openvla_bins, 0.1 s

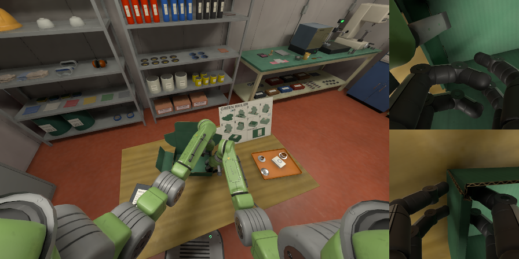R 104 250 819, -21 63 75, -98 -12 -17, 7, tips 19 -13 144, 18 10 143, -18 9 143, -18 -13 144. L 75 149 822, 7 62 78, -94 -22 26, 0, tips 18 33 146, 18 22 97, -18 21 97, -18 33 147. Base. Camera 814, 0 -65 -76

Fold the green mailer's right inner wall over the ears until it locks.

128 128 128 128 128 128 0 128 128 128 128 128 128 128 128 128 128 128 128 134 135 135 128 128 128 0 128 128 128 128 128 128 128 128 128 128 128 128 128 128 128
